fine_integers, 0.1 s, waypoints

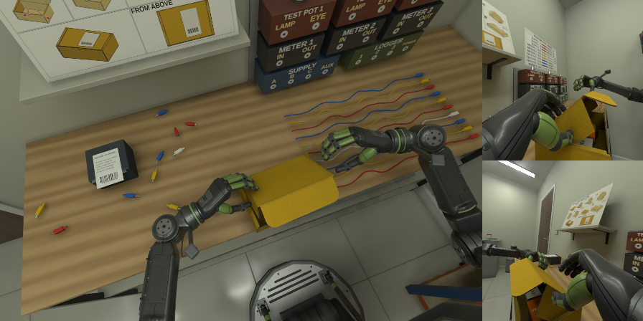R 433 -124 966, -6 79 -60, 62 50 60, 42, tips 15 19 125, 21 76 125, 4 76 125, -12 77 122, -28 79 109. L 448 102 908, -18 -85 -49, -53 50 -68, 38, tips 15 -21 124, 21 -74 125, 4 -73 125, -13 -69 121, -28 -70 109. Base. Camera 275 190 1539, 40 -15 -90, -38 -93 -1
43317,-12353,96642,-8042,-24096,-11607,4187,1482,1903,12467,2129,7569,12540,373,7611,12504,-1226,7699,12187,-2763,7874,10897,44809,10230,90788,5446,-23286,12688,3752,1525,-2091,12404,2076,-7427,12517,417,-7260,12496,-1279,-6903,12146,-2762,-7024,10905,0,0,0

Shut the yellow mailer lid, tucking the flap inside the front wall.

43034,-12594,97968,-9015,-24372,-11118,4378,1526,1765,12406,2124,7472,12539,376,7507,12497,-1224,7716,12189,-2759,7892,10896,45072,10223,90475,5521,-23198,12556,3602,1460,-2116,12450,2044,-7242,12495,413,-7230,12534,-1277,-6960,12143,-2760,-7006,10903,59,-71,3
